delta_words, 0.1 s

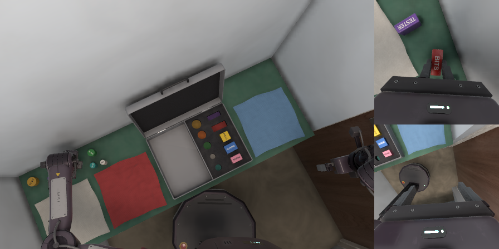R 502 976 44, 0 100 0, 97 0 24, 110. L -490 1264 49, -26 97 1, 4 0 100, 25. Base. Camera 2110, 0 98 18, 100 0 0

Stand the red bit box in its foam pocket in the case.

R near 1 L right 11 up 38 tipaway 0 close 3 B500500500
